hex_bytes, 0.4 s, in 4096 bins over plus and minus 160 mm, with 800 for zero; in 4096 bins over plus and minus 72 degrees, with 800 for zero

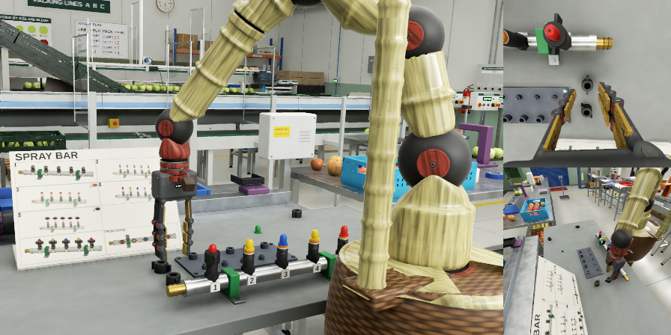R -160 398 1120, 1 100 0, -84 1 -54, 48. Base. Camera 1337, 1 18 98, 100 -4 0

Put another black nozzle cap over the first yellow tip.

7FE7FC8D28068037F6A2C800800800
